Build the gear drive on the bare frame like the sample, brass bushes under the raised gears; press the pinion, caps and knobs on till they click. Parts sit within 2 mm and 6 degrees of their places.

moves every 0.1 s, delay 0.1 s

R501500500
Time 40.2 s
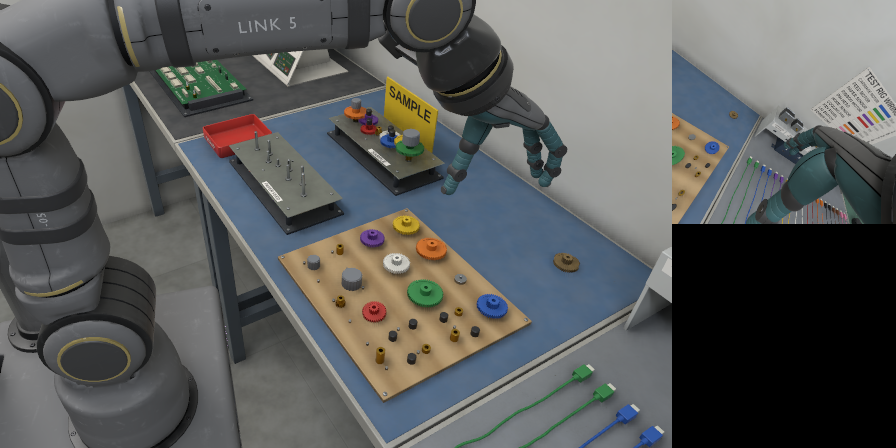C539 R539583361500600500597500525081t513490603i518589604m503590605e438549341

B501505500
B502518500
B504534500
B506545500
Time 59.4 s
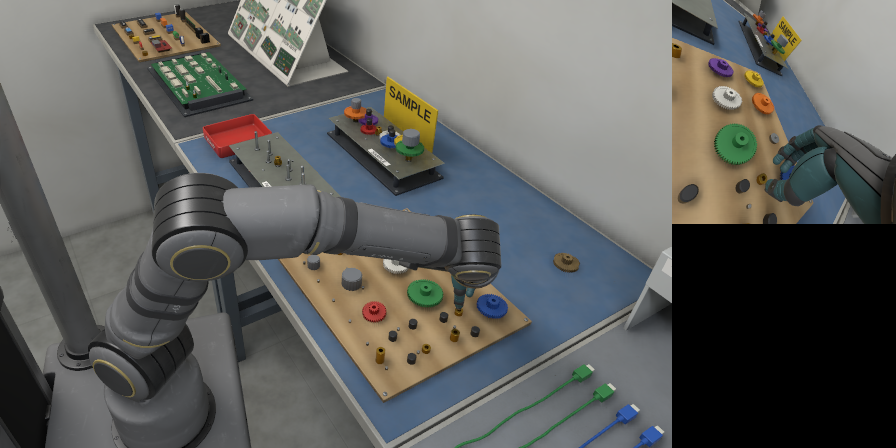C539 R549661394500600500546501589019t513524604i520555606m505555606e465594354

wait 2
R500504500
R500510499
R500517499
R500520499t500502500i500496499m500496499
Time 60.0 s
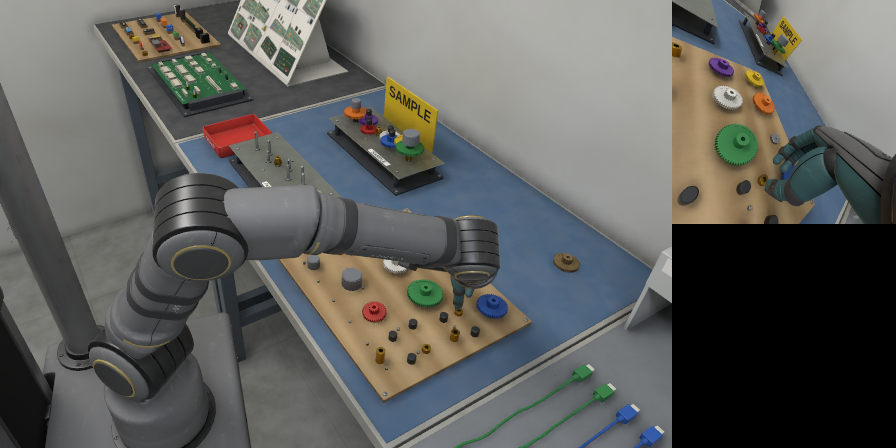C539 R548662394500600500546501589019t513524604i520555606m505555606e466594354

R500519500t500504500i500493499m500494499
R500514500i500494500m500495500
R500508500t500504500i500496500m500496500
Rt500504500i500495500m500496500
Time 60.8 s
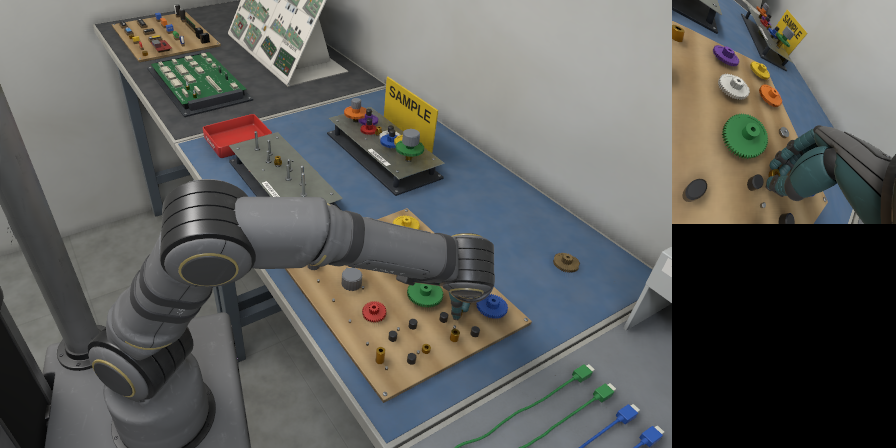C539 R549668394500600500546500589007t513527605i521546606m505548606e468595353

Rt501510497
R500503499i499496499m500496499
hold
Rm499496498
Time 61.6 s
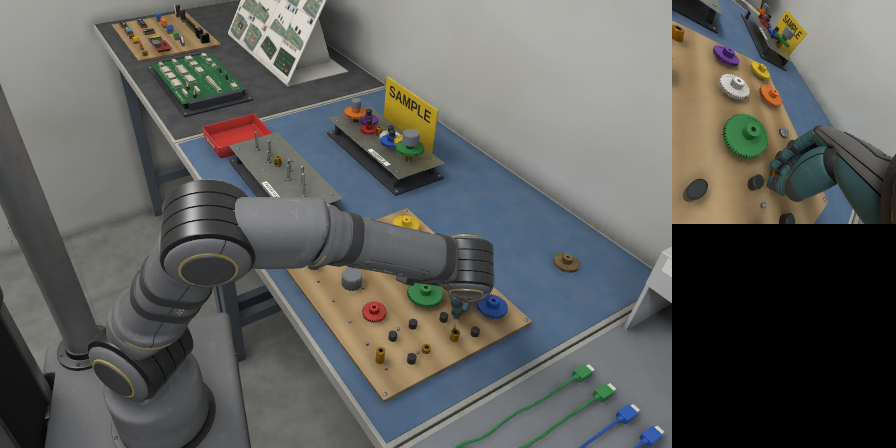C539 R548668394500600500546500589006t513529604i520546606m505547605e467595353

Re498498519
Re498498518
R500501499e498498516
R500492499e496497512
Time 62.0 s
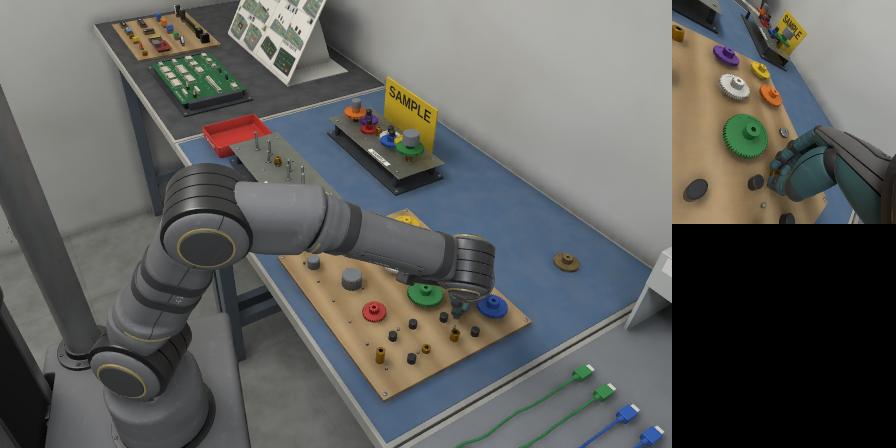C539 R548668394500600500546500589005t513529604i520546606m505547605e467594359

R499484500
R497480503500501500500
R492482508
R483484519500502500500
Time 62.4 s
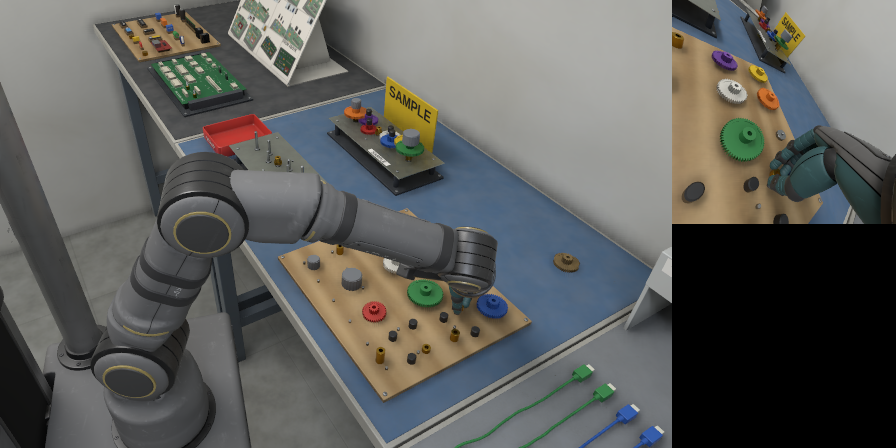C539 R548664394500600500546500589006t513529604i521546606m505547605e465593362

R473484529500504500500
R464482539500505500500
R458482545500506500500
R456482548500506500500
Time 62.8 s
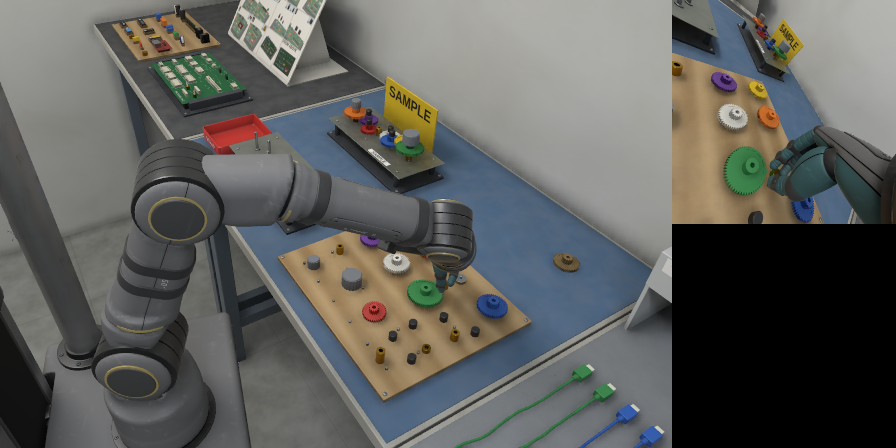C539 R541659402500600500550500587006t513529604i521546606m505547605e457589364

R454483550500507500500
R454483550500507500500
R454483550500507501500
R454483550501506501500
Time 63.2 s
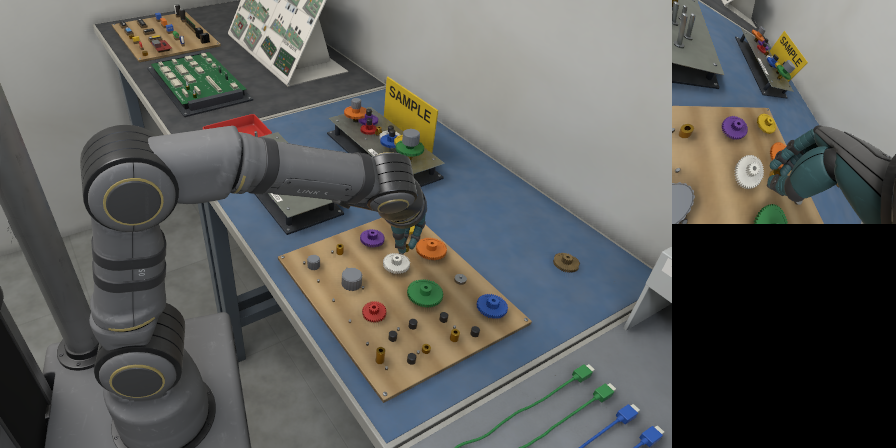C539 R527654418500600500556500583006t513529604i521546606m505547605e445587365

R454483549501507501500t500507498i498495498m500497499
R454482550501507500500
R454482550500507500500
R454483550500507500500
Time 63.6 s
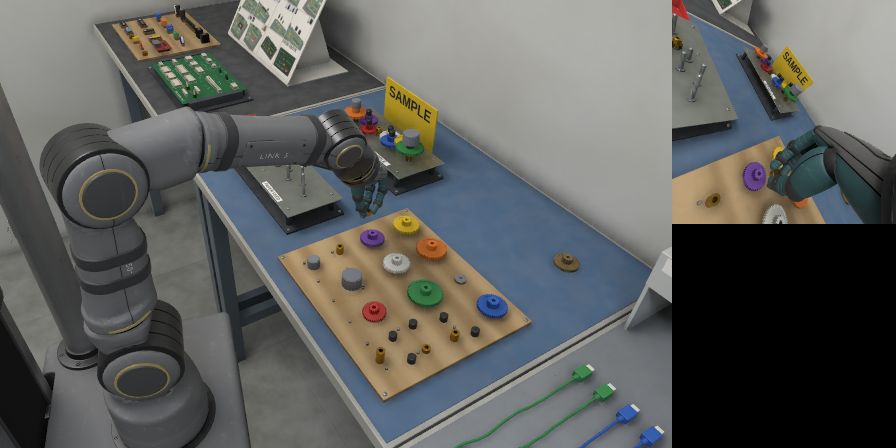C539 R512648435500600500562500578006t512529604i520546606m505548605e437586365

R454486550500507500500
R454490550501507500500
R454495550501507500500
R454501550501507500500
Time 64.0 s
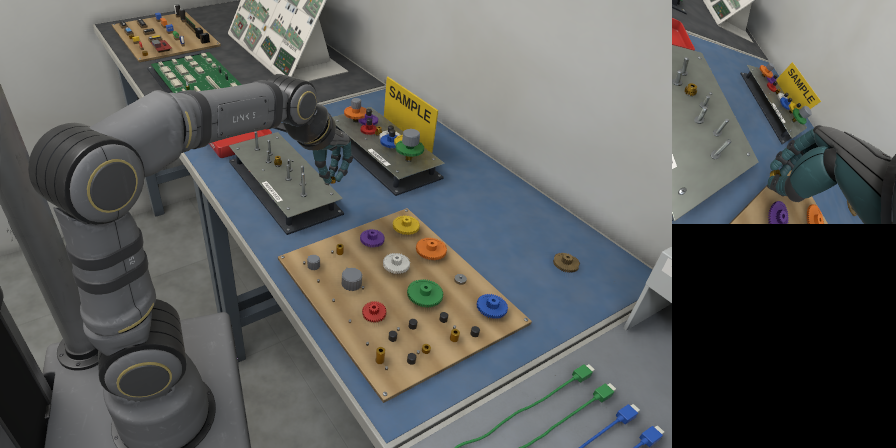C539 R496643451500600499568500574006t512529604i520546606m505548605e436586367

R456506548501507501500
R462510542501506500500
R470513534501505500500
R481514522501503500500
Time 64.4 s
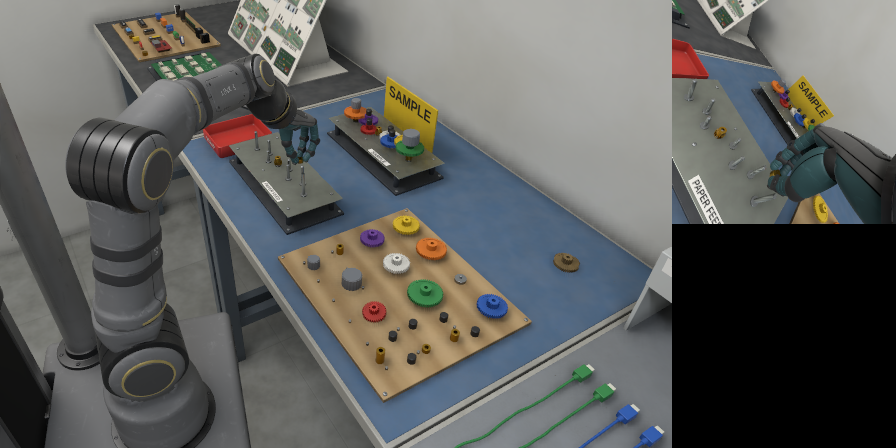C539 R482645467500600499573500568006t512529604i520546606m505548605e444587372

R490512512
R496508504
hold
hold
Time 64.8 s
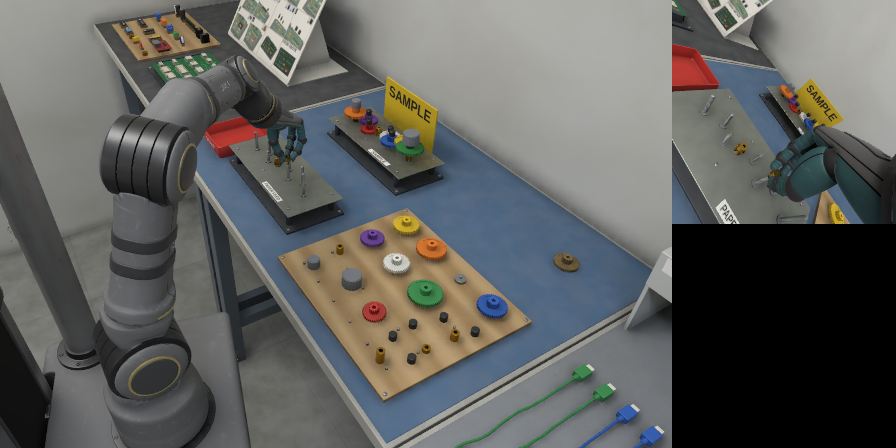C539 R477649473500600500575500566006t512529604i520546606m505548605e448589377

hold
R501499499
hold
hold
R502499498
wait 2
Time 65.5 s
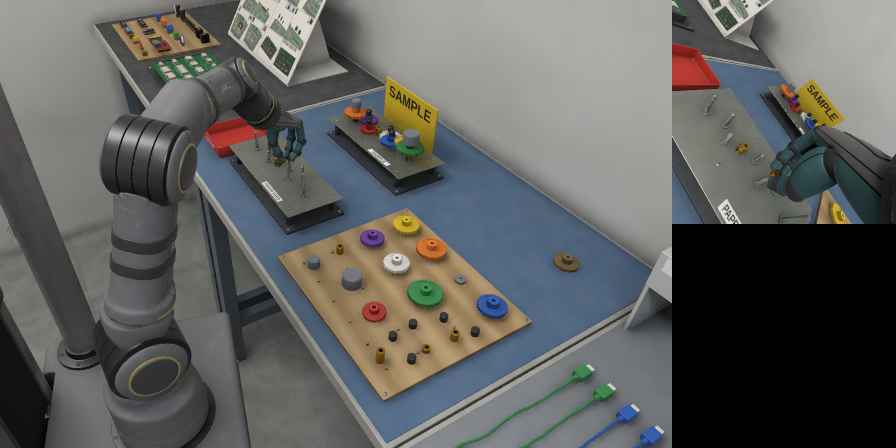C539 R477649473500600500575500567006t512529604i520546606m505548605e448589377

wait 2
R501500499
R501501500
R501503500
R502504501
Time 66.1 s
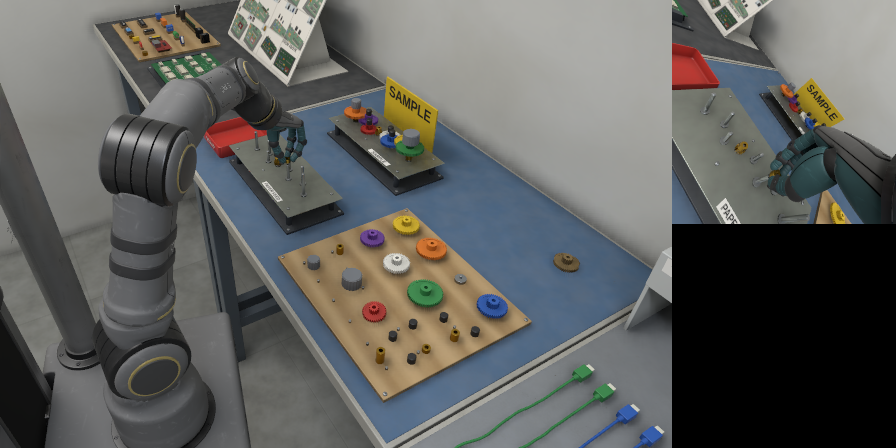C539 R477649473500600500575500567006t512529604i520546606m505548605e448589377

R502505501
R501505500
R501506499
R501507499
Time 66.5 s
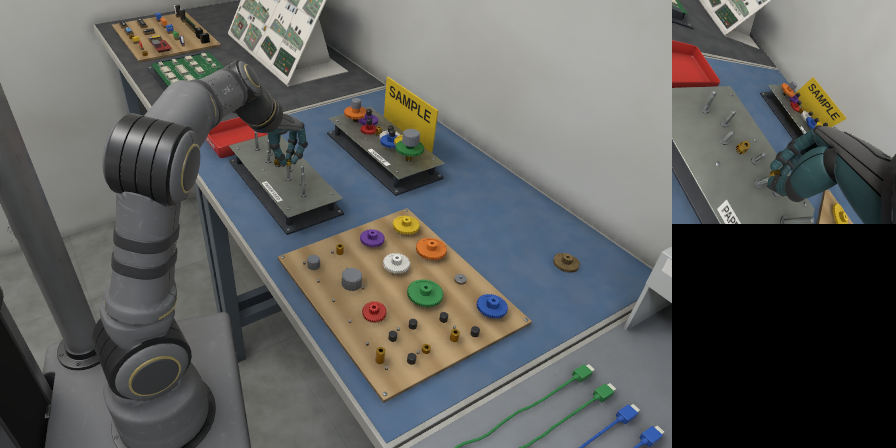C539 R477651474500600500575500567006t512529604i520546606m505548605e449589377

R501507499
R501507499
R501507499
R501507499
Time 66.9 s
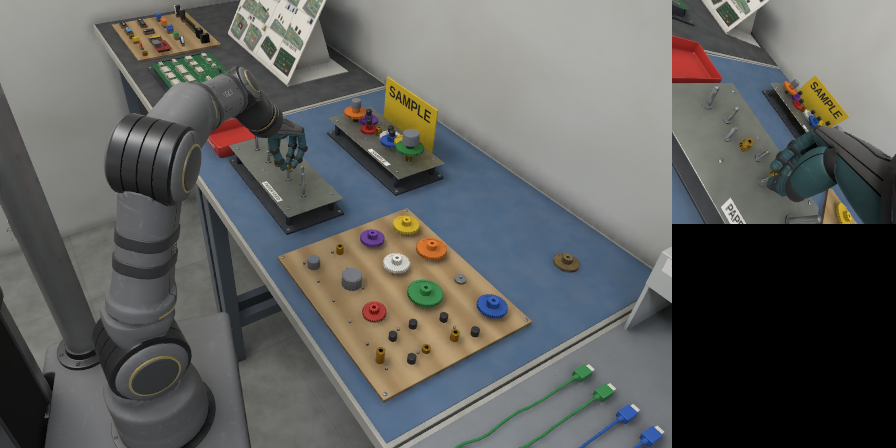C539 R477653473500600500575500567006t512528604i520546605m505548605e449589378

R501507499
R501507499
R501507500
R501507500i500496498
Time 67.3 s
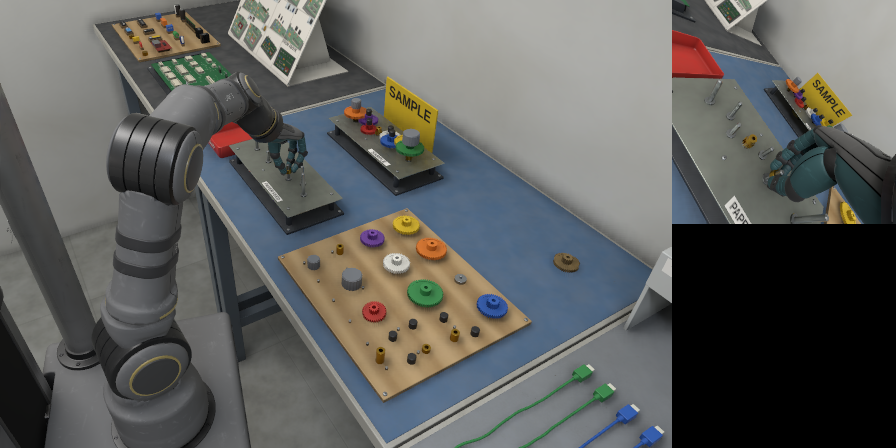C539 R477656473500600500575500567006t512528604i520546606m505548605e450589378

R501507499t500503499i500498499m500498499
R501507499t500501500i500501500m500501500
R501506499t500499500
Rt500499500i499502500m500502500
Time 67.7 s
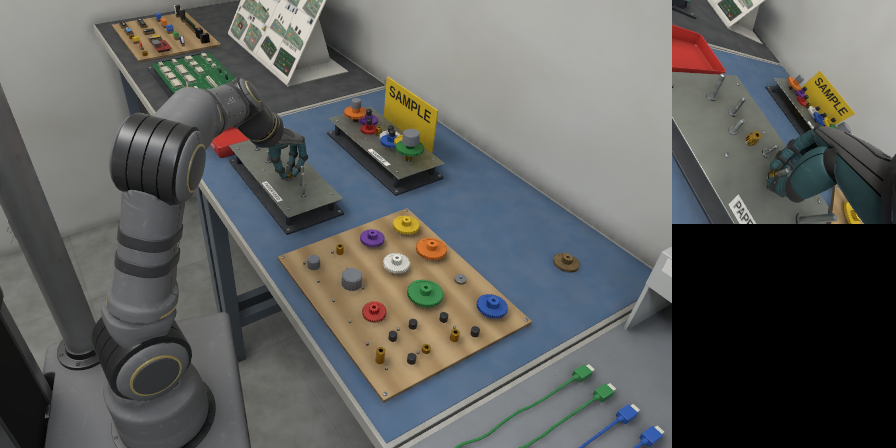C539 R477658473500600500575500567008t512527605i520547605m505548605e450590379

Rt500498500i499502500m500502500
Rt500497500i500504500m500504500
Rt501495500i500508500m500505500
Rt501497500i500506500
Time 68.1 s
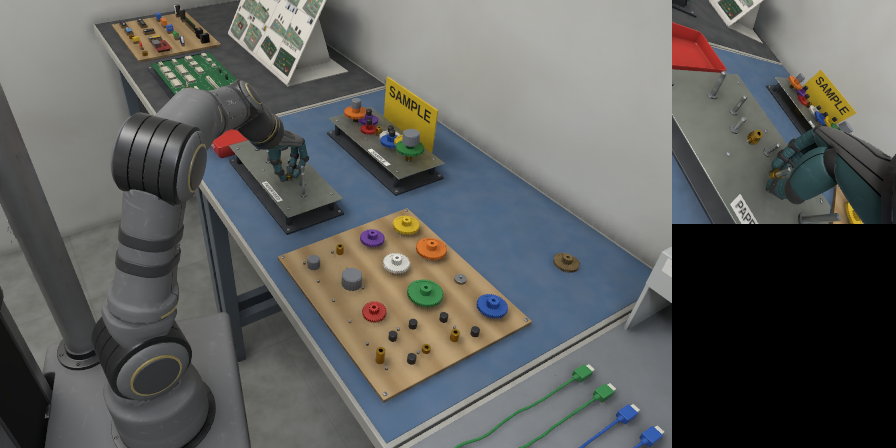C539 R477659473500600500575500567013t512525605i519550605m505551605e450590379

Rt501500500i500504500
R501498499
R500493499
R501486499
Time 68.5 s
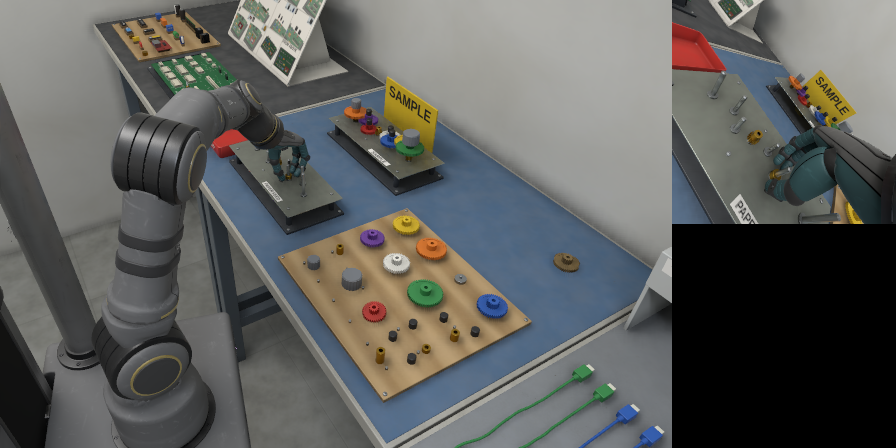C539 R477659473500600500575500567019t513524605i519555605m505554605e450590379

R501474498
R504466494
R509464485500498500500
R516468473500496500500
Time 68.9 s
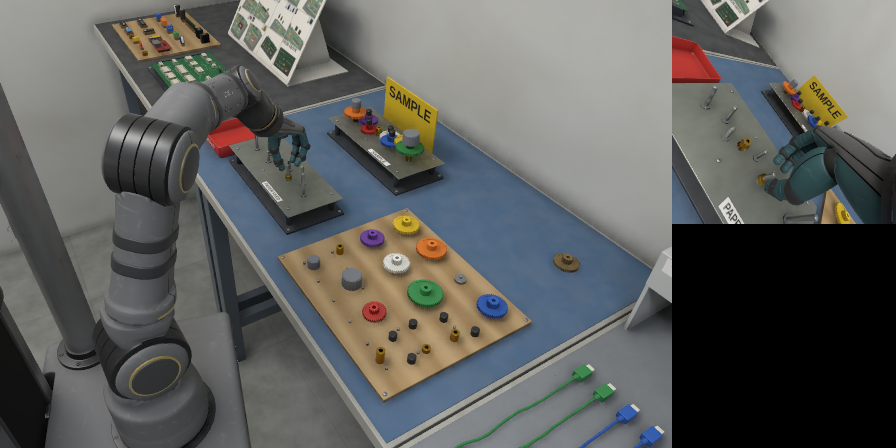C539 R478651473500600500575500567018t513524605i519555605m505554605e449589377

R524476459499493500500
R530484448499491500500
R535491442500490500500
R536495440500490500500
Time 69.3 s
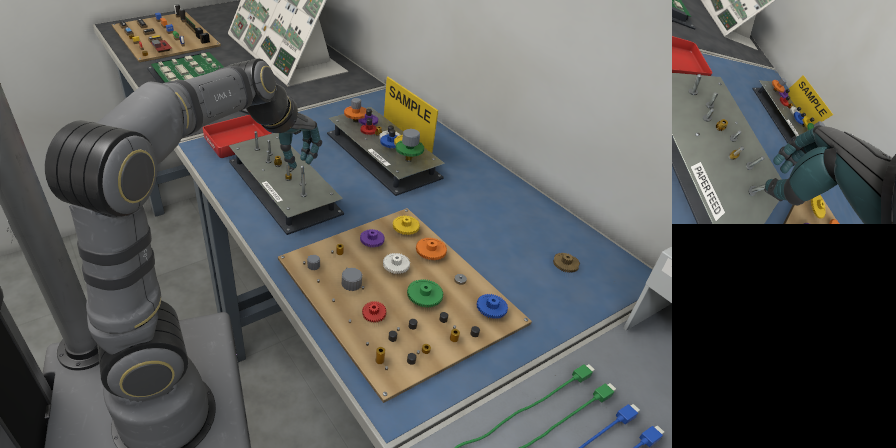C539 R485644460500600499569500572018t513524605i519555605m505554605e438587369

R537501439500490500500
R536507439500489500500
R536512439500489500500
R536514439500489500500
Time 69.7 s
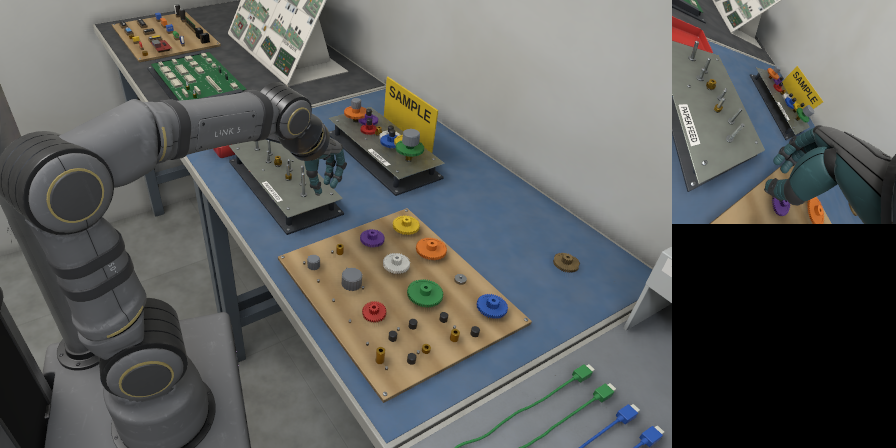C539 R497644440500600500561500579018t513524605i519555605m505554605e429587363

R536515439500489500500
R536515439499489500500
R536516439499489500500
R536516439499490500500
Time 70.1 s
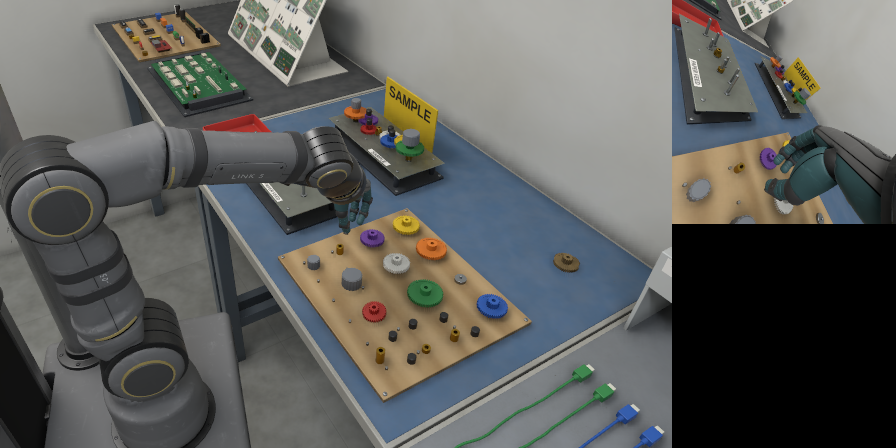C539 R508649420500600501551500586018t513524605i519555605m505554605e429587360

R536516439500490500500
R536516439500490500500
R536516439500489500500
R536516439499489500500
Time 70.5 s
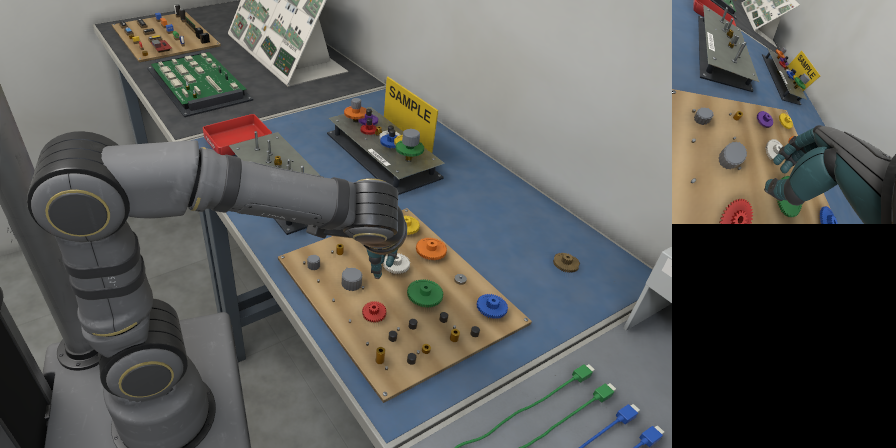C539 R519654401500600501541499591018t513524605i519555605m505554605e436586360

R535515442499490499500
R532514446499491499500
R525511457500493500500
R518508469500495500500
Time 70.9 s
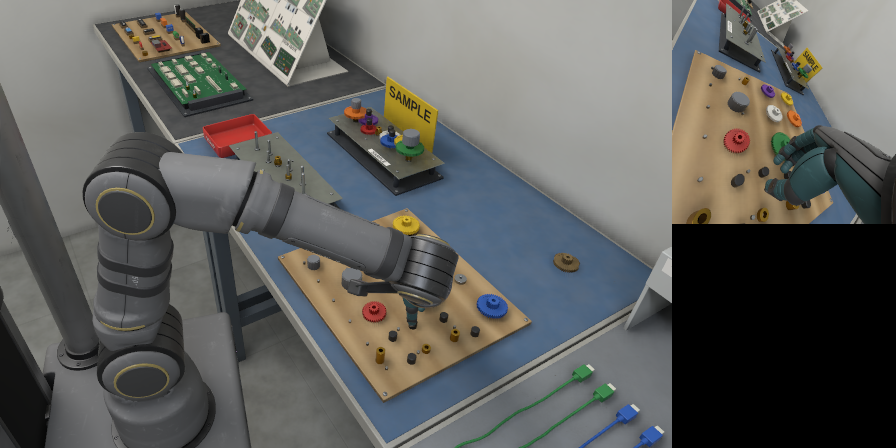C539 R530659382500600500530500595018t513524605i519555605m505554605e449587363

R511504483500497500500
hold
hold
hold
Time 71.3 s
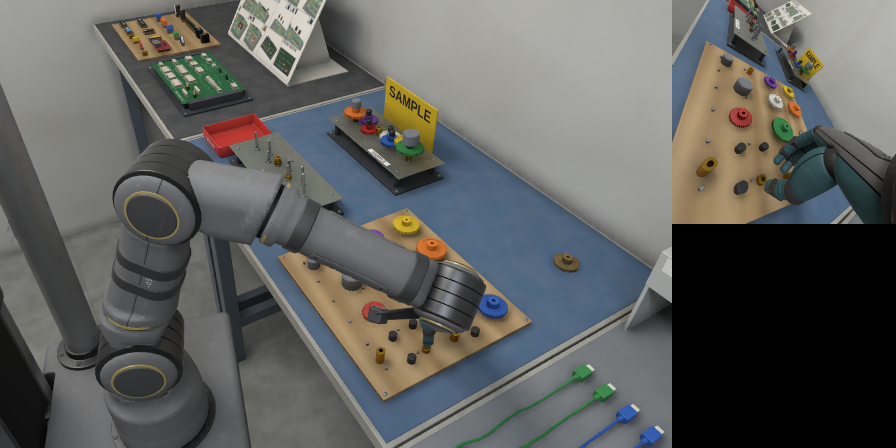C539 R534660376500600500527500596018t513524605i519555605m505554605e456589363

R500500500
hold
hold
R499501501
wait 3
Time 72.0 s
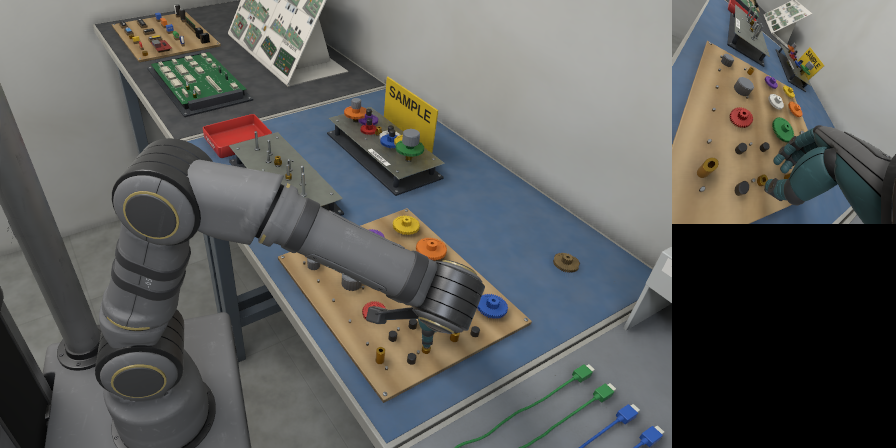C539 R533661376500600500527500596018t513524605i519555605m505554605e456589363

hold
R500505499
R500510499
R500517499
R501520500t500504500i501497500m501497500
R501518500t500506500i501495500m501495500
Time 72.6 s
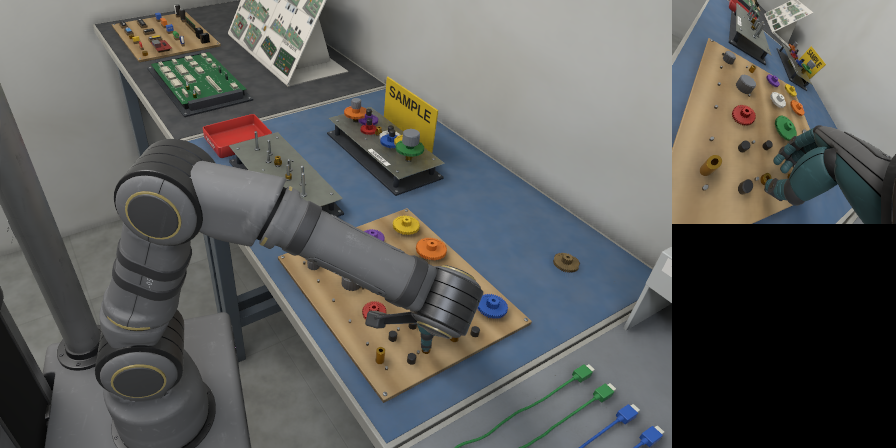C539 R533663376500600500527500596018t513524605i519555605m505554605e457589363

R501514500i500495500
Rt500505500i500494500m500495500
Rt500505500i500494500m500495500
Rt500500499m499500500
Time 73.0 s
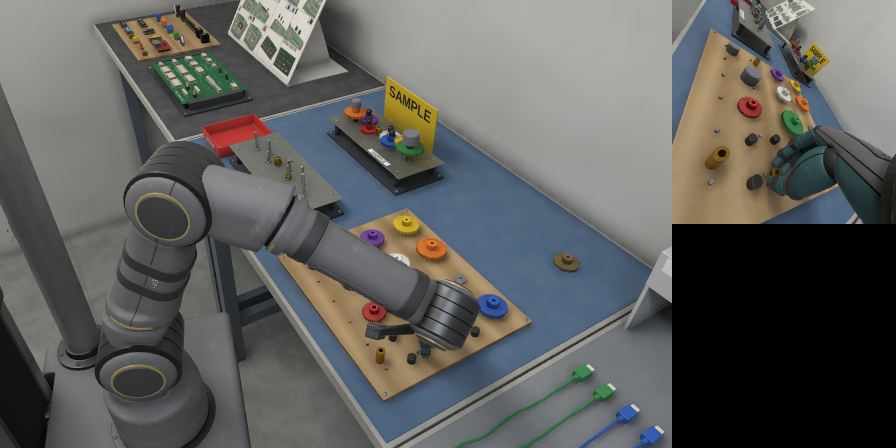C539 R533668376500600500527500596009t513529605i520550606m506550606e459590363

Rt500505498i499498499m499498499
R500504500t501509497i499498498m499497498
hold
Ri499497499m500496498
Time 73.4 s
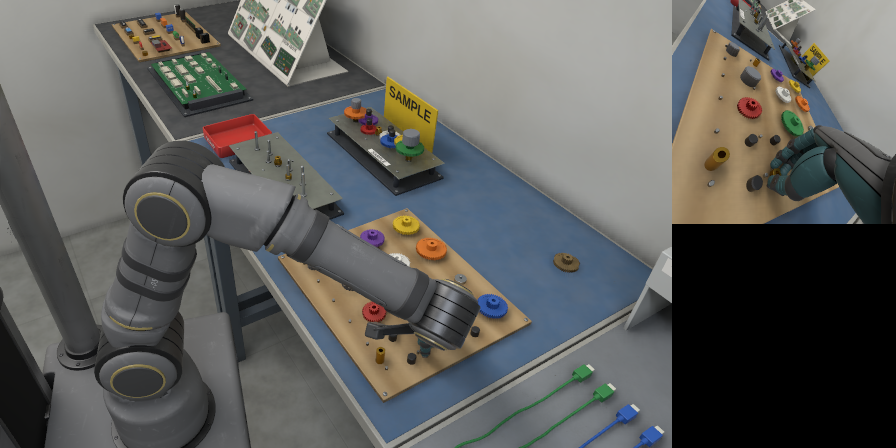C539 R533668376500600500527500596007t512529604i520548605m505549605e459590363

hold
hold
R500493500
R500485500
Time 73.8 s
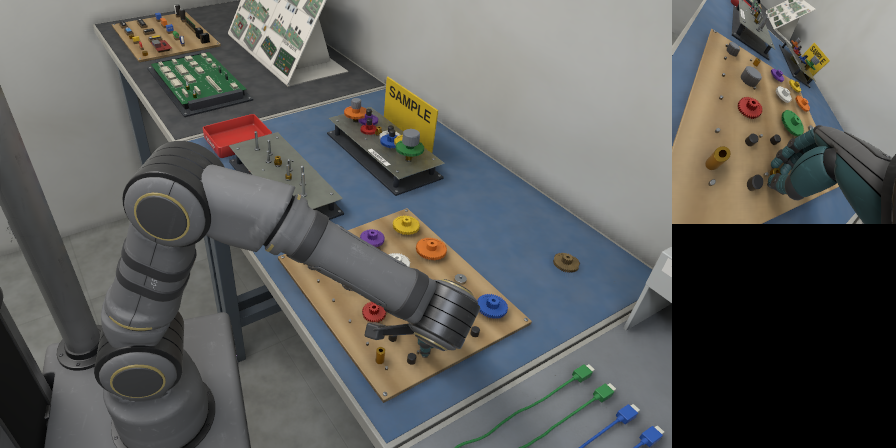C539 R533668376500600500527500596006t513530604i520548605m505549605e459590363

R498480504
R495481509500501500500
R488482522500502500500
R481481534500504500500
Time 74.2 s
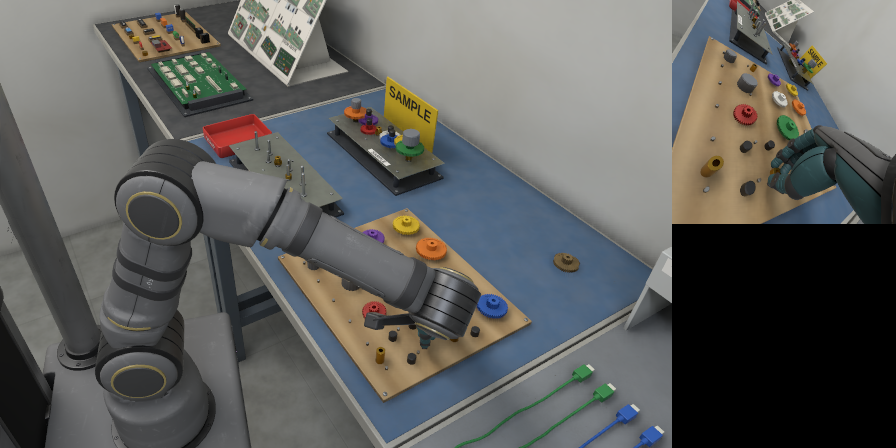C539 R533663377500600500527500596006t513530604i520549606m505549605e456589363

R473479546500505500500
R469478554500505500500
R466478558500506500500
R466478560500506500500
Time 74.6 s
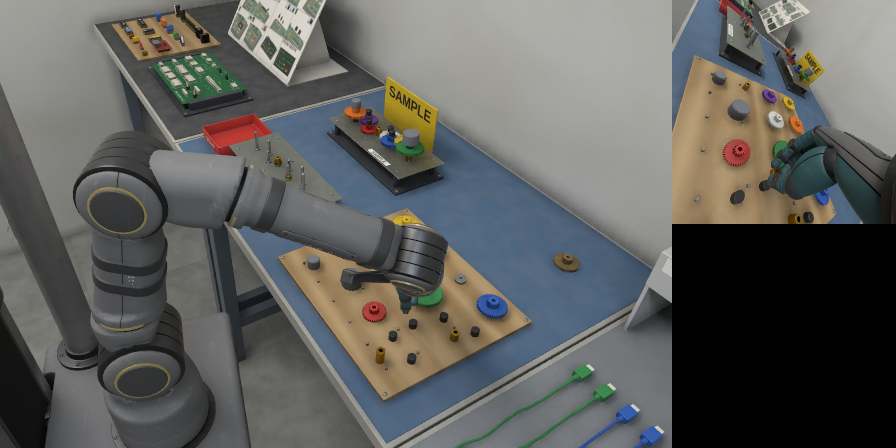C539 R525657390500600500532500595006t513530604i520549606m505549605e445587362

R465478560501506500500
R465478560501506500500
R465478560501506500500
R466479560500506500500t499507498i499495498
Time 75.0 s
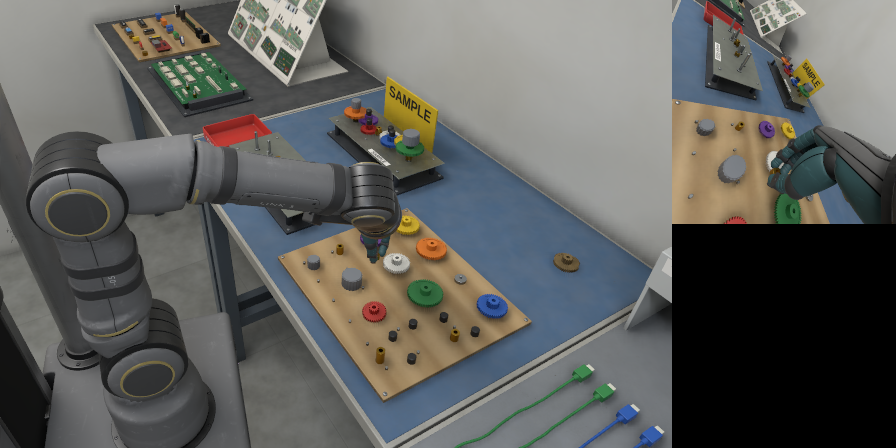C539 R514650410500600500538500593006t513530604i520549606m505549605e435586360

R466480560500506500500
R466482560500506501500
R465487560501506501500
R465493561501506500500
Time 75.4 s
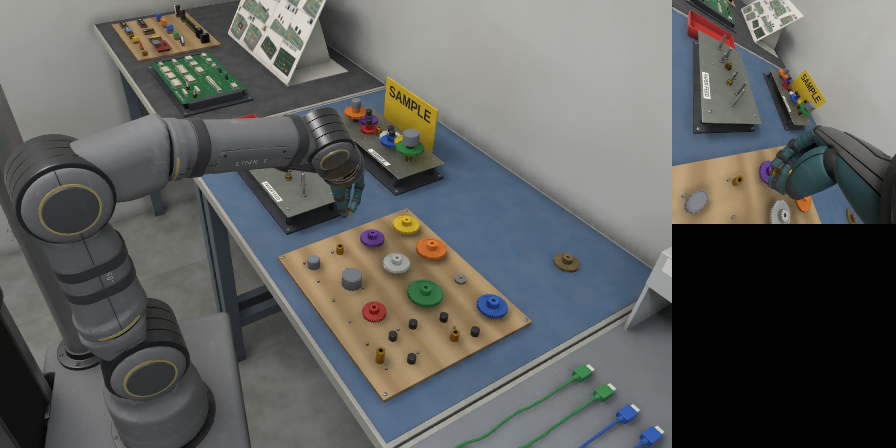C539 R503643429500600499544501590006t512530604i520548605m505549605e431587360

R465500562501507500500
R464504562501507500500
R464506562501507500500
R464506562501506500500
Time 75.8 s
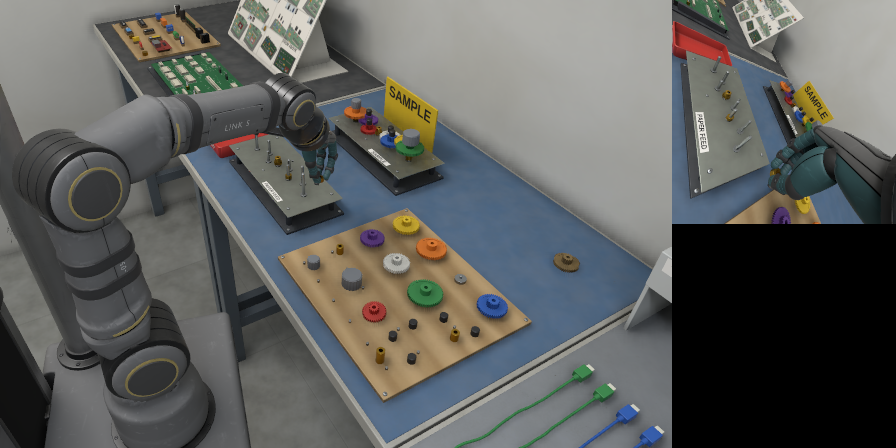C539 R492642450500600499550501586006t512530604i520548605m505549605e434586364

R464506563501506500500
R465506563502507500500
R465506563502507500500
R466506561502507500500
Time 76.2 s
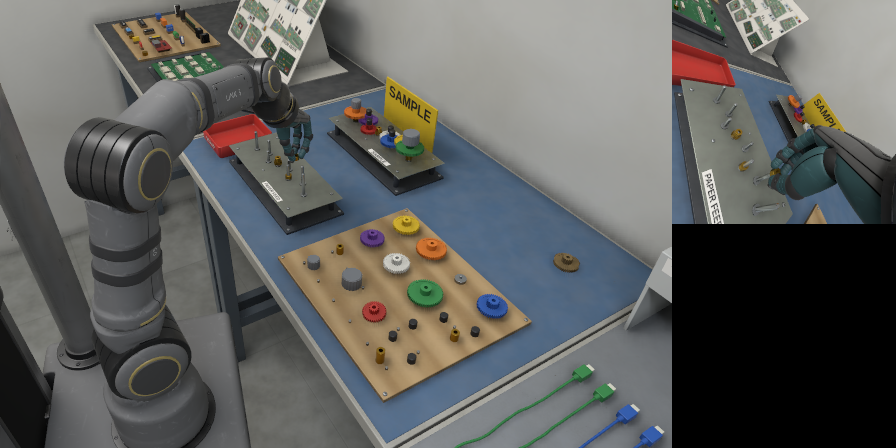C539 R480645470500600499556501583006t512530604i520548605m505549605e444588373

R468507557501506500500
R472509550501506500500t501508498i499497499
R479509537
R487508523
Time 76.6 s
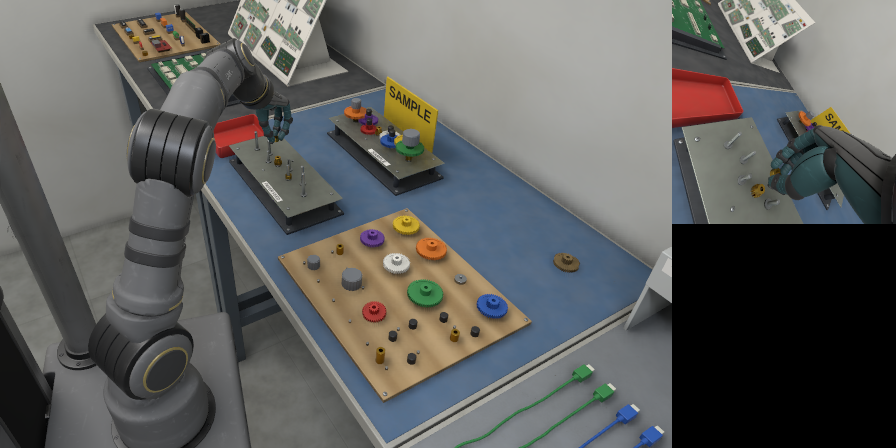C539 R469647489500600499562500579006t512530604i520548605m505549605e452594389

R494505511
hold
hold
hold
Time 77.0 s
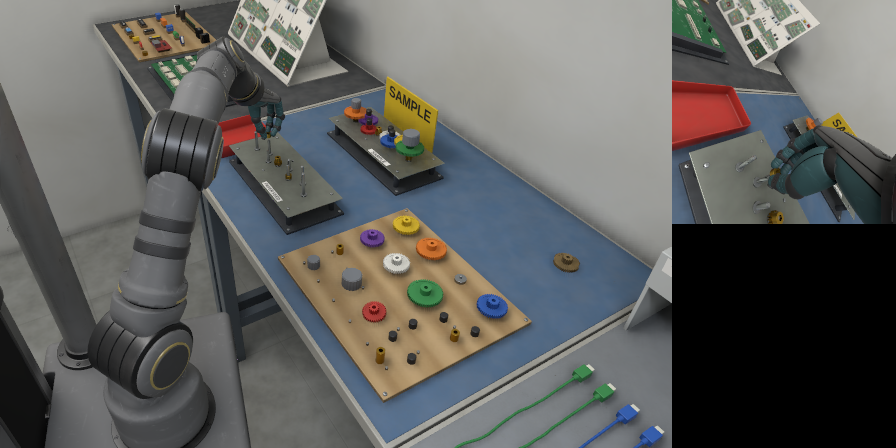C539 R466649496500600500563500577006t512530605i520548605m505549605e452597395

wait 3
R501498498
hold
hold
R501499499
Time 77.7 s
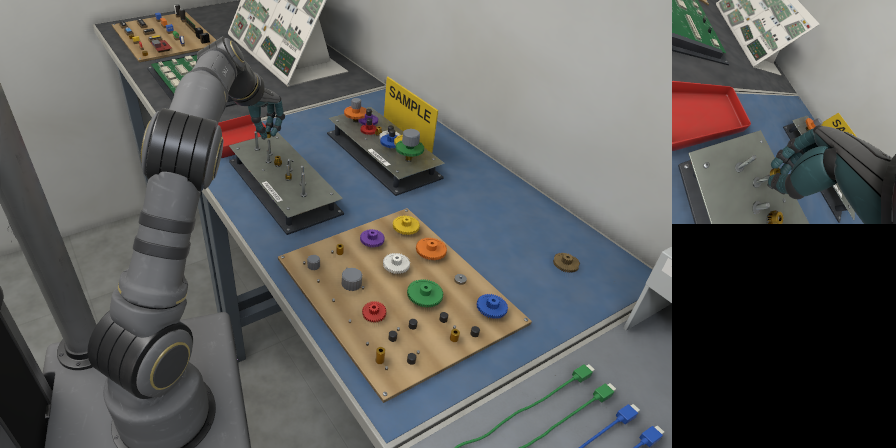C539 R466649495500600500563500577006t512530605i520548605m505549605e452597395

hold
R501499499500501500500
hold
R501501499
R501503500
R501504500
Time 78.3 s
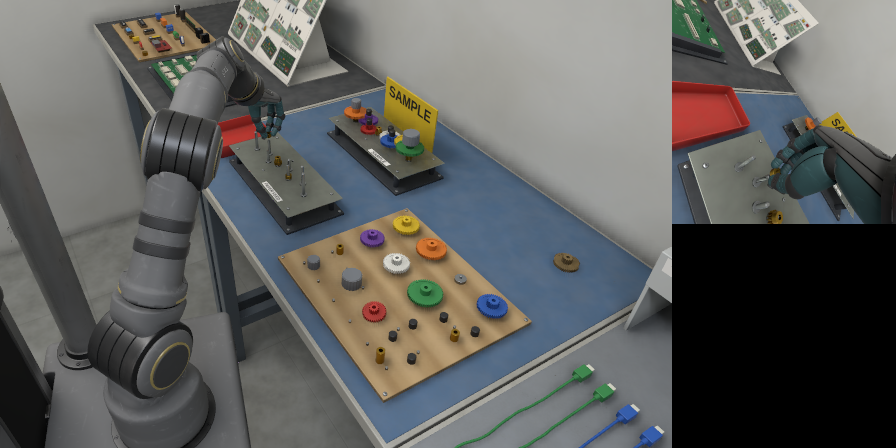C539 R466649495500600500564500577006t512530605i520548605m505549605e452597395

R501505500
R501505499
R501506499
R501506499
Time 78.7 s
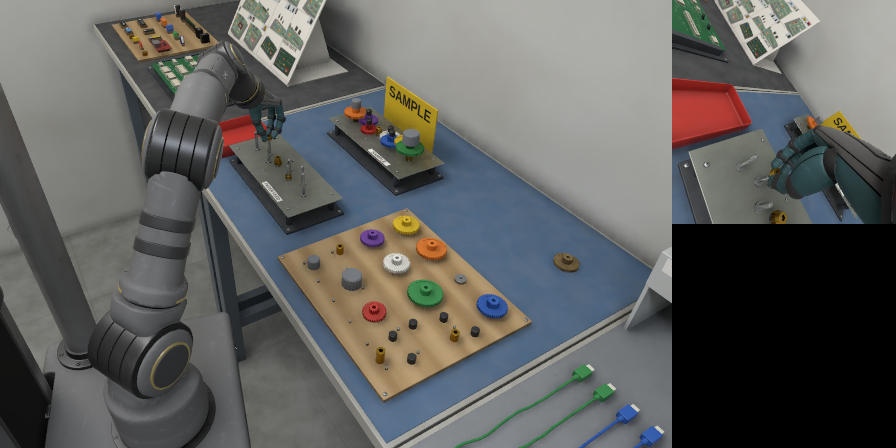C539 R466651496500600500564500577006t512530605i520548605m505549605e452597395

R501506499
R501507500
R501507500
R501507500t501508497m500497499
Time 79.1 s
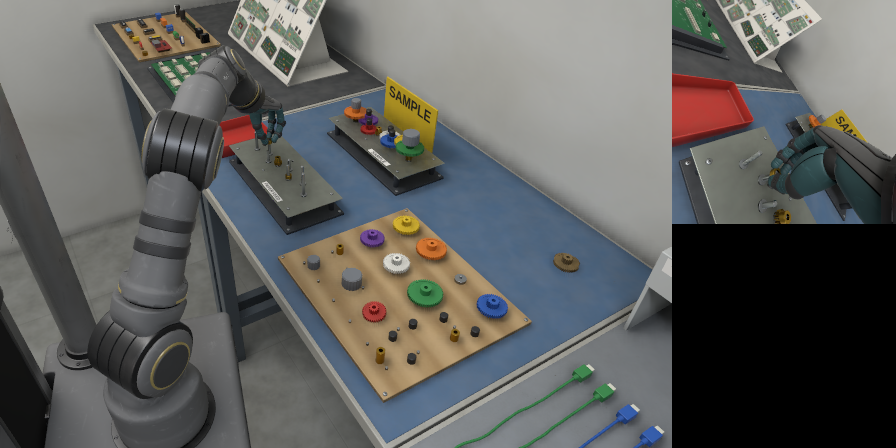C539 R466653496500600500564500577006t512530605i520548605m505548605e452597395

R501507499
R501507499
R501506499
R501506499
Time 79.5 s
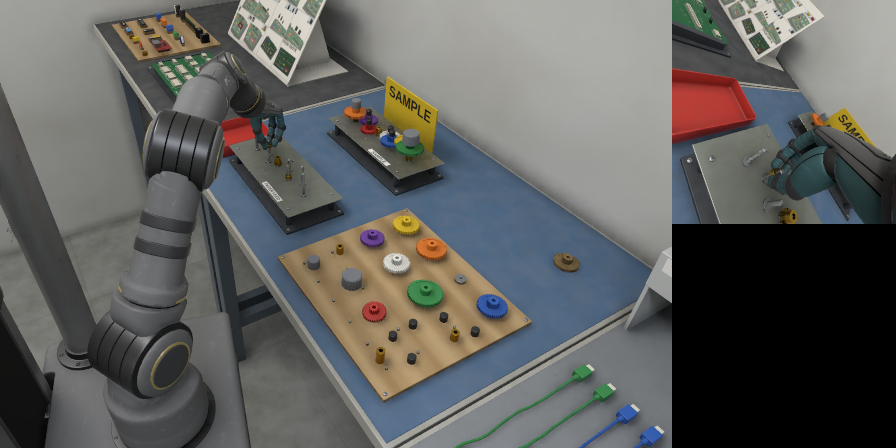C539 R466656496500600500564500577006t512530604i520548605m505548605e452598395

R501506499
R501507500t500504499i500498499m500499499
R501507500t500499500i500499500m500499500
R501505500i500501500m500501500
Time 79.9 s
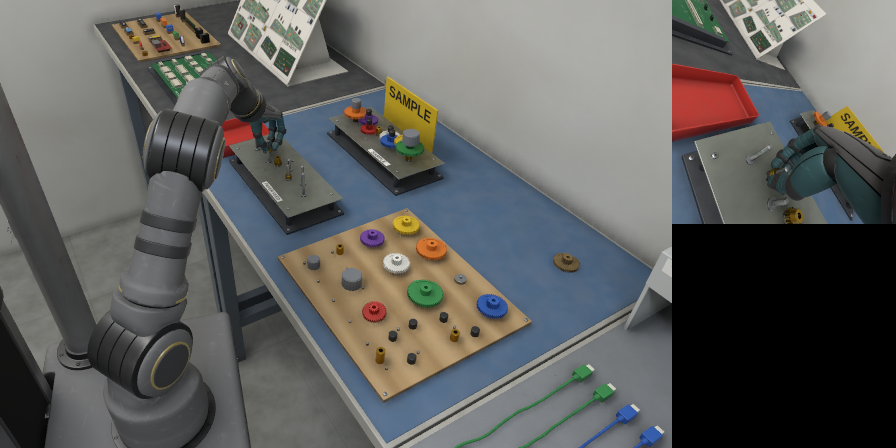C539 R466658496500600500564500577007t512530604i520548605m505549605e453598396

R501503499t500499500i500502500m500502500
Rt500498500i500503500m500503500
Rt500498500i500503500m500503500
Rt500496500i500504500m500504500
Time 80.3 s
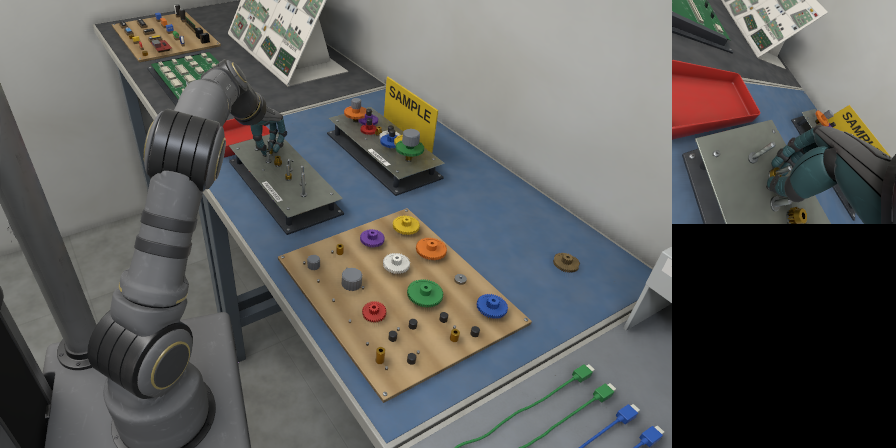C539 R466659496500600500564500577011t512527605i520551605m505551605e453598396

hold
Ri500503500
R500498499
R501494499
R501487499
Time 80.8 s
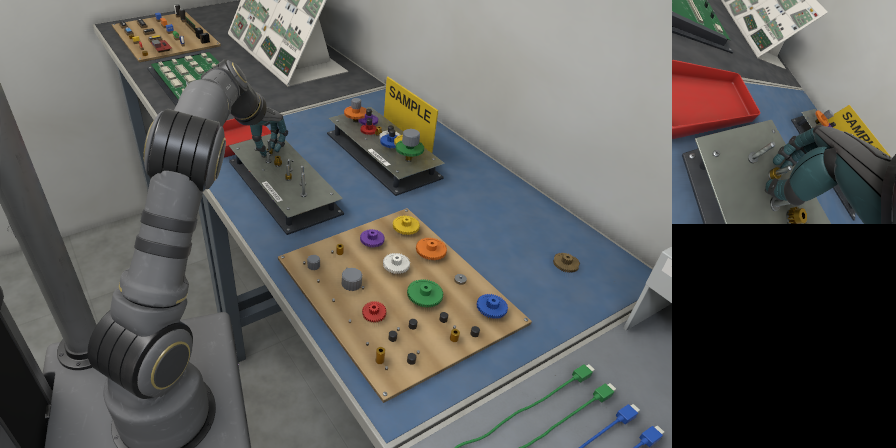C539 R466659496500600500564500577018t512524605i520555605m505554605e453598396

R503478496
R505470491
R512469479500499500500
R518471467
